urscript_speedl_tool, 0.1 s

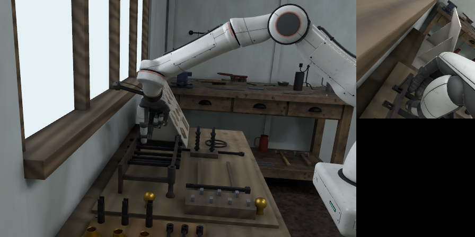R -103 380 1129, -7 100 0, 6 0 100, 16, tips 21 47 177, 34 84 178, 9 85 178, -14 60 81, -32 59 74. Base. Camera 481, 1 26 97, 100 -5 0

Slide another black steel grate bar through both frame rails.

speedl(in_tool([0.000, 0.000, 0.000, 0.00, 0.00, 0.00]), a=5)
rq_move(224)
set_thumb([0.000, 0.000, 0.000])
set_index([0.000, 0.000, 0.000])
set_middle([0.000, 0.000, 0.000])
set_ring([0.000, 0.000, 0.000])
set_little([0.000, 0.000, 0.000])
set_base([0.000, 0.000, 0.00])
